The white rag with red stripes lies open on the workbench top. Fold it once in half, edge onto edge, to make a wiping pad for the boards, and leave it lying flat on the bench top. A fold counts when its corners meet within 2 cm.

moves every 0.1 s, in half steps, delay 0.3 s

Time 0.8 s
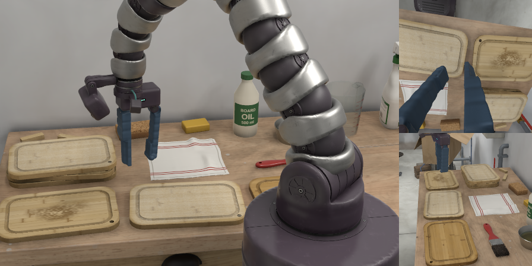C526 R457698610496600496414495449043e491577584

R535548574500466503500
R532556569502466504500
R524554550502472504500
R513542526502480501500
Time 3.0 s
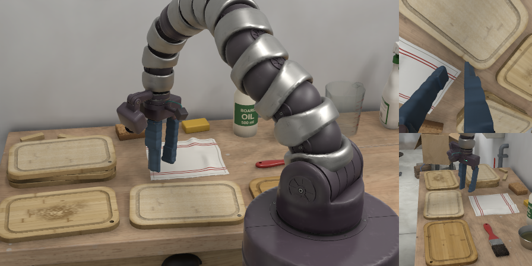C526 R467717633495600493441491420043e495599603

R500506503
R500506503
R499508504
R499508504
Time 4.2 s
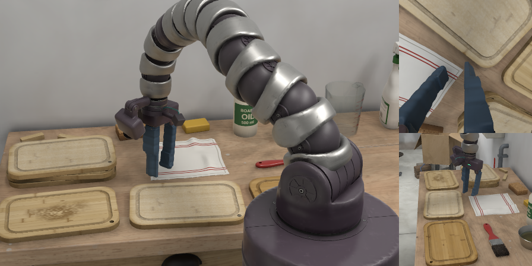C526 R465723637495600493441491420043e492606605

R500508503
R500508503
R499506504
R498504506
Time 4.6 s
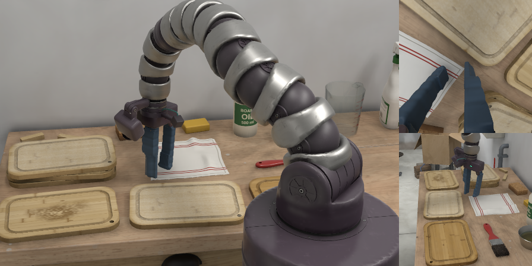C526 R464725639495600493441491420043e491609606

R498504506
R499504504
R502504501
R503506500
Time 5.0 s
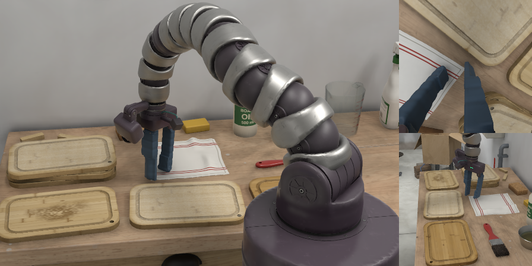C526 R464728640495600493441491420043e490612606

R501508498
R501496498
hold
hold
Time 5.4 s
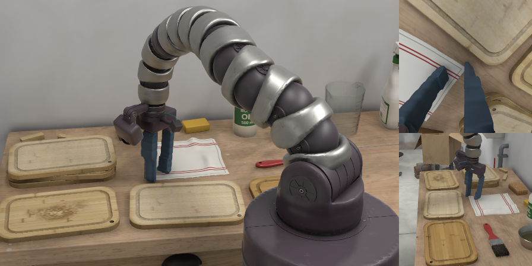C526 R463729641495600493441491420043e489613607

hold
hold
hold
hold
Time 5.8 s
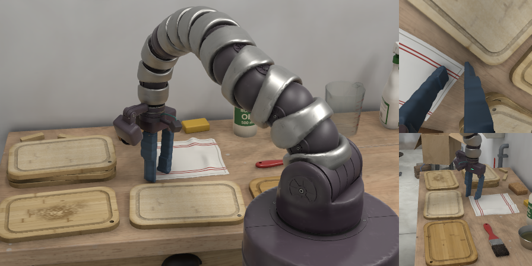C526 R463729641495600493441491420043e489613607

R502502497
R502506497
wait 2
R502504497495500503493
R502504497493500505500
R502504497493498505500
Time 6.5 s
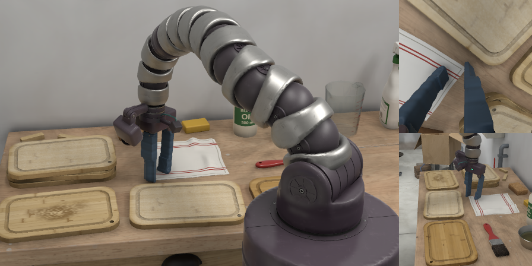C526 R463729641495600494441492420043e489613607

hold
hold
hold
hold
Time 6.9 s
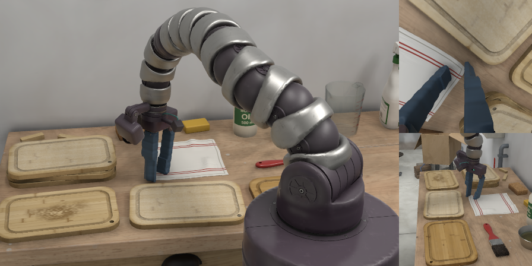C526 R463729641493599491442488420036e490614608

hold
R502506494495500503494
R502506494491500505500
hold
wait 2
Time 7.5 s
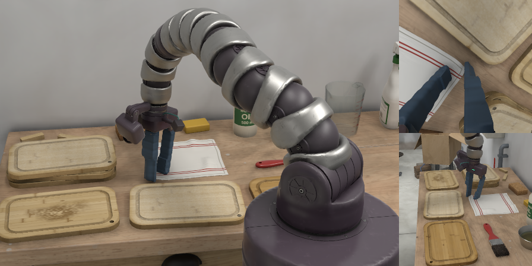C526 R463729641492599489442486420031e491615609

hold
hold
R502504494492500507494
R502504494487500510500
R501504496489500507500
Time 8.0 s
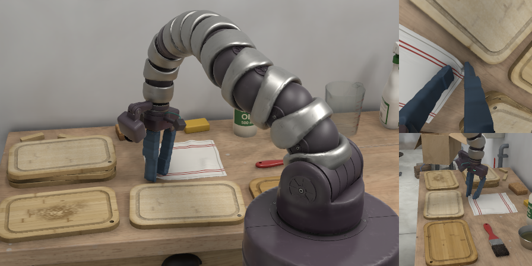C526 R463729641490599487442484420029e491615609

R501504496495500503500
hold
hold
R501504496
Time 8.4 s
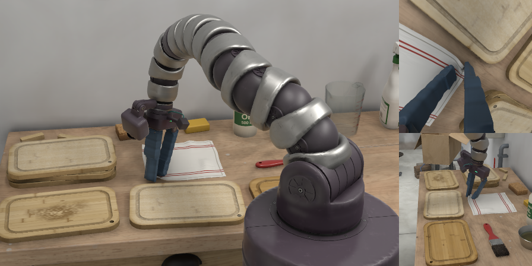C526 R463729641486597482443477421023e494618612

hold
hold
R501504496492500504495
R501504496487500510500
R501504496488500508500
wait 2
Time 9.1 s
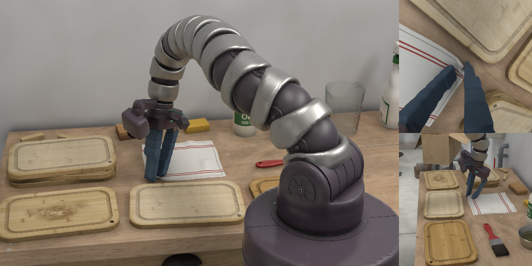C526 R463729641484596478443473422018e495621614

hold
hold
R502504497492500507496
R502504497483500512500
R502504497487500510500
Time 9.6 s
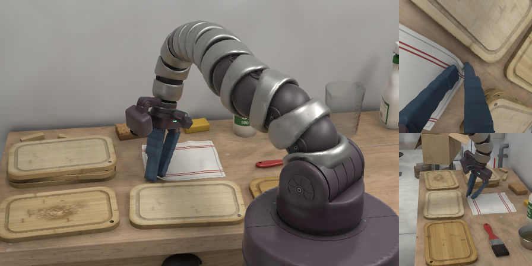C526 R463729641481595475444469423018e496622615

hold
hold
hold
hold
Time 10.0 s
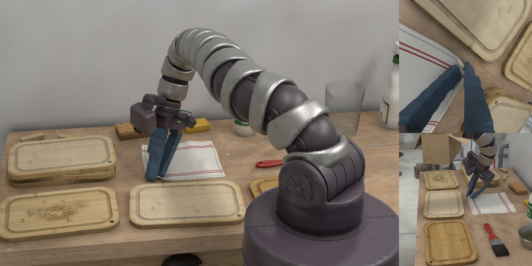C526 R463729641476592468446460426012e499628618

R502504494497500500488
hold
R501504496
hold
hold
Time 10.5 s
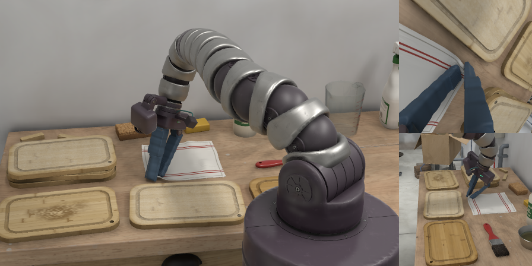C526 R463729641476591468446459426000e499628619

hold
R500490497
R496476499
R494462501
R494456501
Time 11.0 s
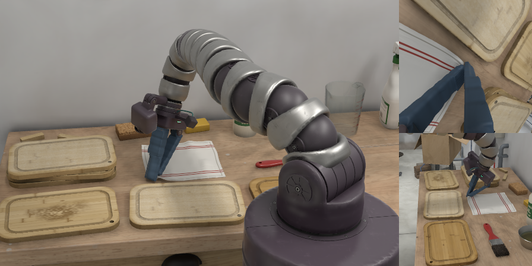C526 R463729641476591467446459426000e499629619

R496468502
hold
R503498500500500500500
hold
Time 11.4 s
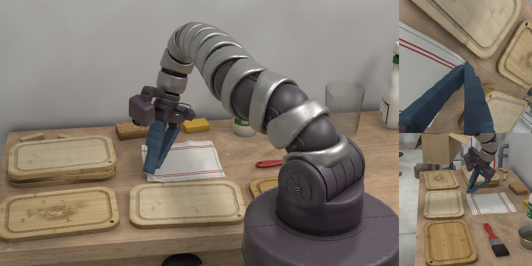C526 R462722641476591467446459426000e499624618

R502496497501500498540
R501500496505500497540
R501504493511500493540e482482478
R502506491512500492537
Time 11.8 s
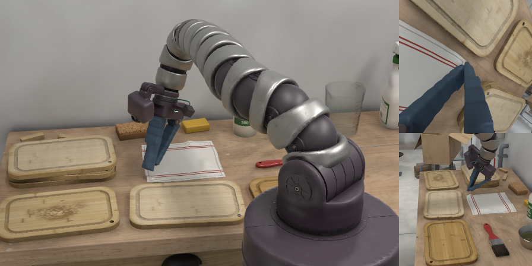C526 R462722642476591467446460426000e499623618

R502504491513500490500
R503504492513500490500
R501502493515500491500
R502506491512500492500
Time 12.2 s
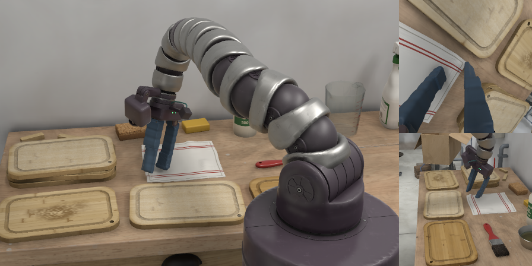C526 R462724641481595474444467424056e495619614

R501502496512500492500
R502504491513500490500
R502504491513500490500
R502504491513500490500
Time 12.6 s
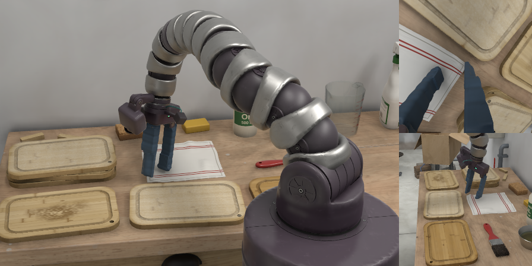C526 R462725639488598484442480421056e492614609

R502504494512500492500
R502504494509500495500
R501504498
R502506497
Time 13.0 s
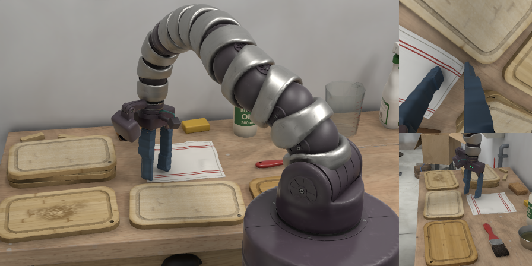C526 R461727638496600493440492420056e488610605

R502508497500500500500
R502508497
R501496498
R502496497
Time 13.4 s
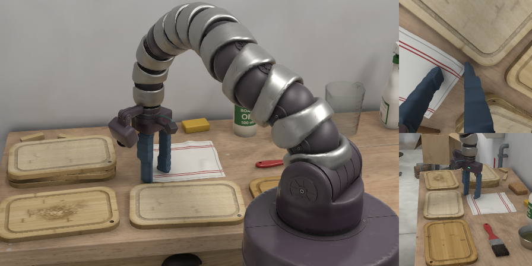C526 R461729638496600495440494420056e487611604

hold
hold
hold
hold
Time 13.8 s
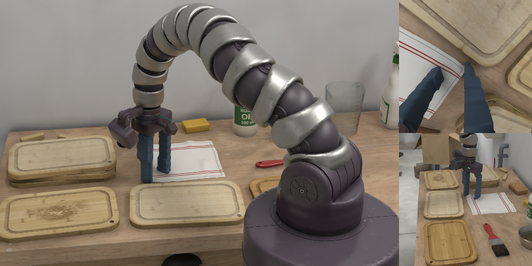C526 R461729638496600495440494420056e487611604

hold
R502502497
R502506497
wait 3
R502504497496500502500
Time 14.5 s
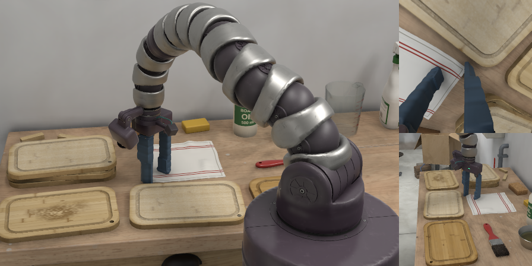C526 R461729638496600496440494420056e487611604

hold
hold
hold
R501504496498500503493
R501504496495500503500
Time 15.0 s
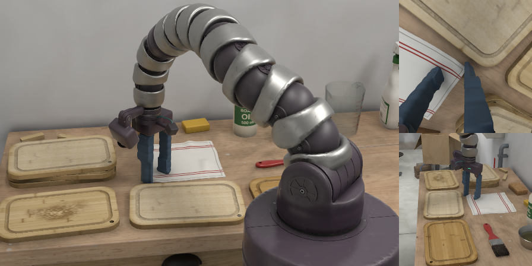C526 R461729638496600495440494420055e487611604

hold
hold
hold
hold
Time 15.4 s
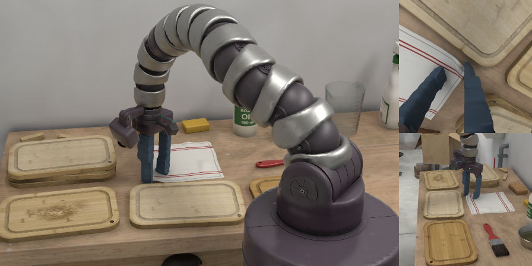C526 R461729638496600494440492420048e488612605

hold
R503504500495500503493
R506504502493500505500
R506504502493500505500
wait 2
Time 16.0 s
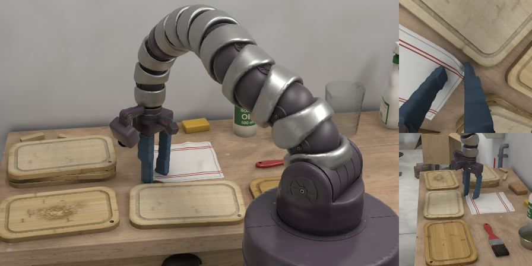C526 R462729638495600493440491420042e488612606

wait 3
R504506501495500503493
R506506505492500507500
hold
hold
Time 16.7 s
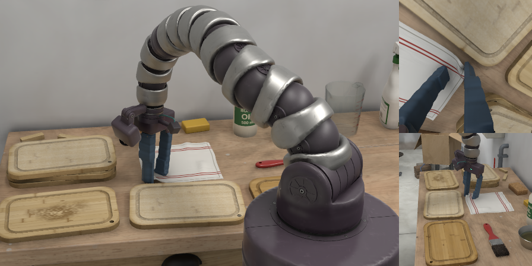C526 R462729639494599491441489420039e489613607

hold
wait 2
R507506501495500503495
R509506505489500507500
hold
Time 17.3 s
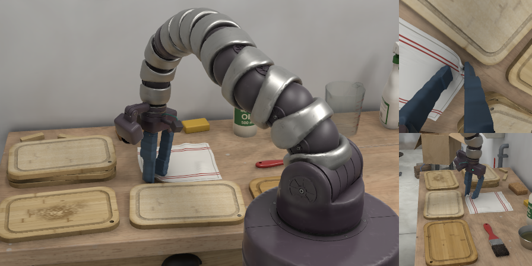C526 R462729639492599489441486420033e490614608

hold
hold
hold
hold
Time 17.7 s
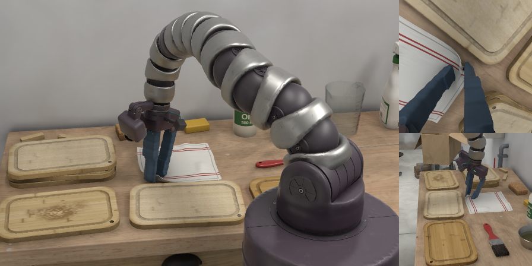C526 R463729640489598485441481421026e492616610

R504506498489500507494
R504504498482500513500
R504504501486500512500
R503504500
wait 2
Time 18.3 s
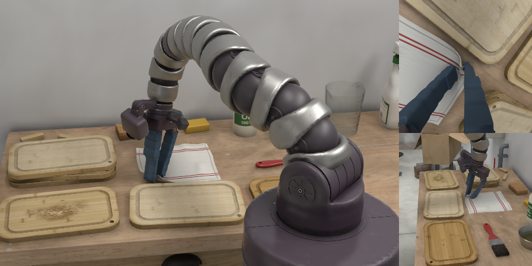C526 R463729640483596477443472423019e495621614

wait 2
R503504500488500508494
R501504498480500515500
R503504500484500513500
hold
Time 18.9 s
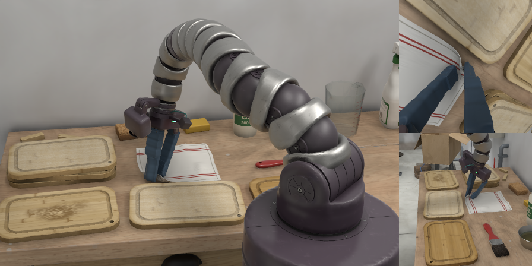C526 R463729640482595476443470424019e496623615

R501504496
R501504496
hold
hold
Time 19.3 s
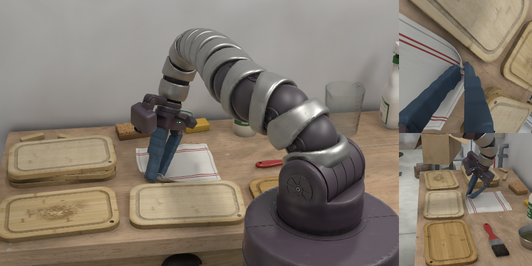C526 R463729640475591468446459427012e499628618

R502504497497500500488
hold
R501504496500500500500
hold
hold
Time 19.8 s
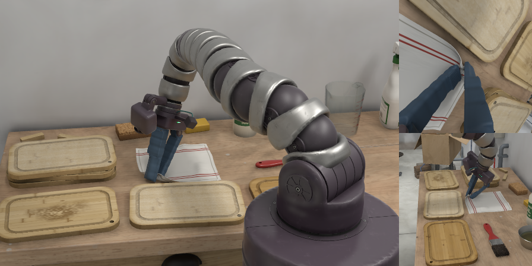C526 R463729640475591467446459427008e499629619

hold
hold
hold
R504484501499510502500
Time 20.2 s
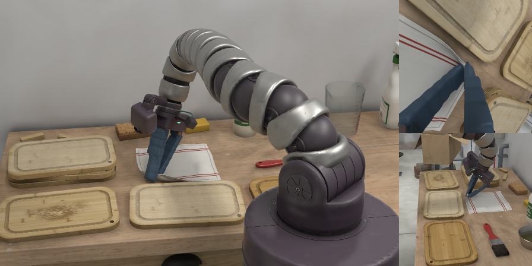C526 R463729640475591467446459427002e499628619

R509464505499518502500
R511450509498522503500
R514450511496524502500
R516454518495528503500e533478501
R518456522496528505500e535480497
R523460529498530503500
